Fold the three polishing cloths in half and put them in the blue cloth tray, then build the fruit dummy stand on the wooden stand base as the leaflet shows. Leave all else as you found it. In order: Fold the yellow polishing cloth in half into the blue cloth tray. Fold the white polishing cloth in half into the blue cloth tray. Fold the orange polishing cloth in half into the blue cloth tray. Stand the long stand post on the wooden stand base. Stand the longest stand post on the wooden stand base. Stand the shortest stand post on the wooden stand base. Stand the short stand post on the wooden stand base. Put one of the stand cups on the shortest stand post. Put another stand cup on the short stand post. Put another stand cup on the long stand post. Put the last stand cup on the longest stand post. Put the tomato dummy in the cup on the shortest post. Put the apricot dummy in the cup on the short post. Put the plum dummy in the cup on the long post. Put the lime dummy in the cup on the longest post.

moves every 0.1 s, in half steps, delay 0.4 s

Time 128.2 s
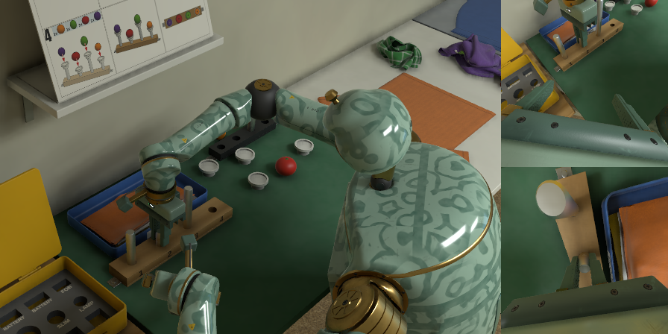C538 R466784545499600500425499566019e519719594 L481762492483567572597525499109e508754388

R500490500
R501480499
R501472499
R500460500
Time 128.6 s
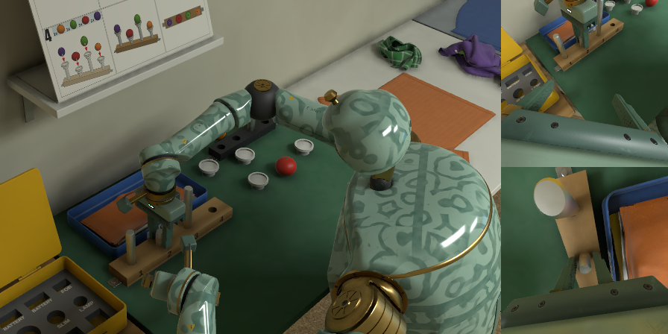C538 R466785545500600500425500566040e519719594 L481762492483567572597525499109e508754388

R500446500
R501446499
R501464499
hold
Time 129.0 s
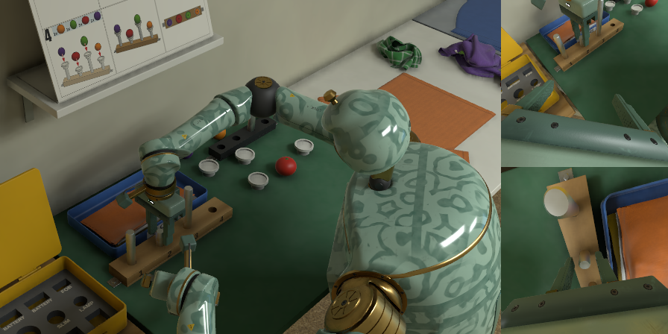C538 R466780545500600500425500566040e519717594 L481762492483567572597525499109e508754388

hold
hold
R509478498
R519456497
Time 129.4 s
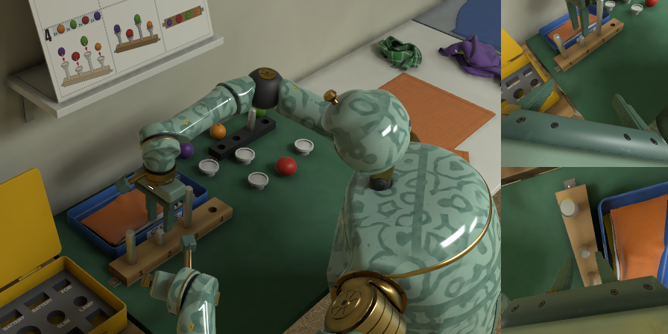C538 R466772545500600500425500566040e520712594 L481762492483567572597525499109e508754388

R530442500
R536440508
R542442524
R549448537
R551462551
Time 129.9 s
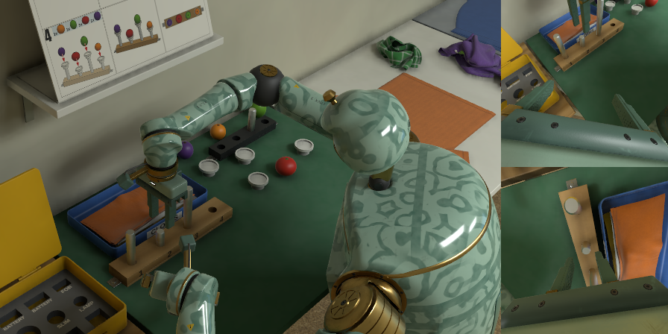C538 R468767545500600500425500566040e521709595 L481762492483567572597525499109e508754388

R552476561
R551488572
R549492577
R549496579
